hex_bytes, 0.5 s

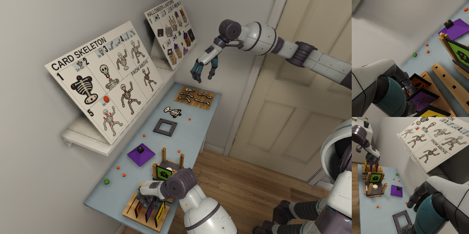R 167 536 870, 1 100 -1, -92 0 -39, 45, tips 21 25 153, 30 90 155, 6 91 154. L -78 838 341, -9 98 -20, 93 0 -37, 13, tips 21 -41 153, 34 -75 154, 9 -74 154. Base. Camera 958, 2 69 73, 100 -3 0

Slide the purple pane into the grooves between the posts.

8008008008008008009FD800800800800800800800800800800800800800800800FF28007C080080186C801800867801800800800
